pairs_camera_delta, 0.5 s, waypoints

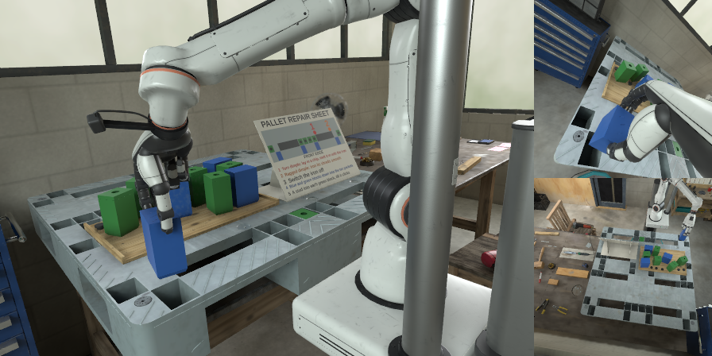R -215 72 711, 5 96 28, -50 -22 84, 82, tips 22 13 177, 34 116 178, 9 117 178, -14 60 80, -31 60 72. Base. Camera 1396, -6 -96 -28

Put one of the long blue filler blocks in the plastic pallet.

position x=+22 y=+26 z=-26 rotation rx=-0.8 ry=-11.6 rz=-3.5 grip=-15 thumb thumb_x=+1 thumb_y=+25 thumb_z=-2 index index_x=-1 index_y=-12 index_z=-1 middle middle_x=+0 middle_y=-13 middle_z=-2 ring ring_x=+0 ring_y=+0 ring_z=+0 little little_x=+1 little_y=-1 little_z=+0 | base forward=+0 left=+0 turn_left=+0.0
